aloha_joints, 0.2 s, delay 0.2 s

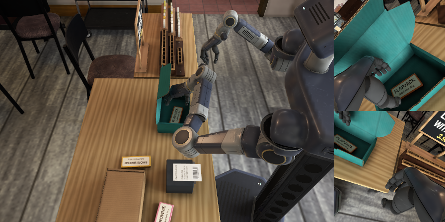R joints 84 60 -63 102 71 -98 0, 396 -382 975, -27 10 -96, 95 16 -26, 24, tips 15 27 124, 21 66 125, 4 66 126, -13 67 122, -28 69 109. L joints -6 63 -74 84 23 -97 81, 482 -98 922, 0 0 -100, -100 -7 0, 69, tips 15 -5 125, 21 -89 126, 4 -89 125, -13 -90 121, -28 -92 108. Torso joints 586. Base. Camera 240 713 1843, 22 -61 -76, -94 -35 0
[-0.096, 1.095, -1.298, 1.462, 0.408, -1.685, 1.414, 0.72, 0.015, -0.005, 0.125, 0.021, -0.089, 0.126, 0.004, -0.089, 0.125, -0.013, -0.090, 0.121, -0.028, -0.092, 0.108, 1.469, 1.041, -1.101, 1.785, 1.235, -1.702, -0.001, 0.25, 0.015, 0.027, 0.124, 0.021, 0.066, 0.125, 0.004, 0.066, 0.126, -0.013, 0.067, 0.122, -0.028, 0.069, 0.109, 0.586, 0.000, 0.000, 0.000]

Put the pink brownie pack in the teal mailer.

[0.162, 1.024, -1.370, 1.749, 0.388, -1.764, 1.394, 0.74, 0.015, -0.004, 0.125, 0.021, -0.090, 0.126, 0.004, -0.090, 0.125, -0.013, -0.091, 0.121, -0.028, -0.092, 0.109, 1.468, 1.042, -1.099, 1.785, 1.236, -1.703, -0.001, 0.25, 0.015, 0.027, 0.124, 0.021, 0.066, 0.125, 0.004, 0.066, 0.125, -0.013, 0.067, 0.122, -0.027, 0.069, 0.109, 0.585, 0.000, 0.000, 0.000]
